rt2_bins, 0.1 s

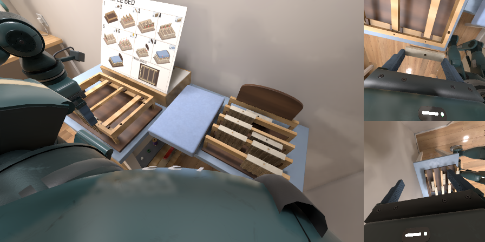R 548 -258 350, 0 0 -100, -100 0 0, 110. L 177 434 156, -1 0 -100, -2 -100 0, 93. Base. Head 31 52. Camera 93 39 470, 53 32 -78, 52 -85 0

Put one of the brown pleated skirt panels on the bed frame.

0 128 128 128 128 128 128 0 129 128 118 128 128 128 61 128 128 128 128 128
